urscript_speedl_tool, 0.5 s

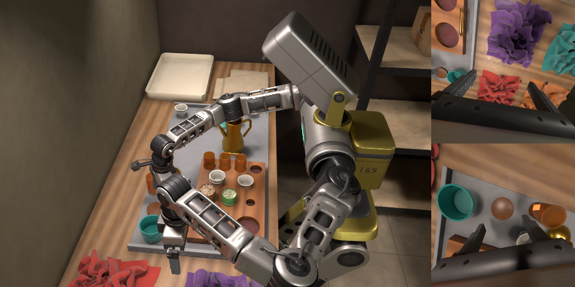R -192 978 883, -13 99 -7, -43 1 90, 79. L -89 811 553, 0 100 0, -10 0 -99, 110. Base. Camera 1063, 0 65 76, 100 0 0

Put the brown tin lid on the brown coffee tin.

speedl(in_tool([0.026, -0.001, 0.069, -0.01, -0.01, 0.05]), a=5) # right
rq_move(72) # right
speedl(in_tool([0.000, 0.000, 0.000, 0.00, 0.00, 0.00]), a=5) # left
rq_move(0) # left
set_base([0.000, 0.000, 0.000])
